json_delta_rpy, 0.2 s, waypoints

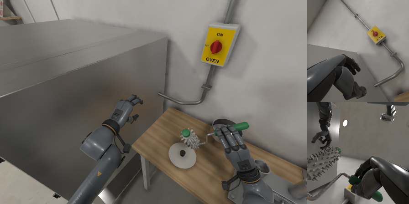R 481 -167 274, 93 34 14, -29 42 86, 19, tips 17 25 124, 25 60 125, 6 60 125, -14 61 121. L 525 176 283, 79 -21 -57, -57 9 -82, 47, tips 17 -15 123, 26 -79 124, 6 -79 125, -13 -41 66. Base. Camera 134 18 670, 75 16 -64, 21 -98 0

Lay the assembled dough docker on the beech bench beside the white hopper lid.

{"right": {"position": {"x": 14.3, "y": 14.9, "z": -11.7}, "rotation": {"roll": 3.0, "pitch": 1.8, "yaw": -3.2}, "grip": 0.04, "thumb": {"thumb_x": 5.5, "thumb_y": 34.0, "thumb_z": -13.0}, "index": {"index_x": -0.9, "index_y": -16.5, "index_z": -6.1}, "middle": {"middle_x": 0.0, "middle_y": -10.2, "middle_z": -4.7}, "ring": {"ring_x": -1.0, "ring_y": -2.1, "ring_z": -1.2}}, "left": {"position": {"x": -0.5, "y": 0.1, "z": 0.0}, "grip": 0.50, "thumb": {"thumb_x": 0.1, "thumb_y": 0.3, "thumb_z": 0.0}, "index": {"index_x": -0.2, "index_y": -0.2, "index_z": 0.0}, "middle": {"middle_x": 0.0, "middle_y": -0.1, "middle_z": 0.0}, "ring": {"ring_x": -0.2, "ring_y": 0.0, "ring_z": 0.1}}}
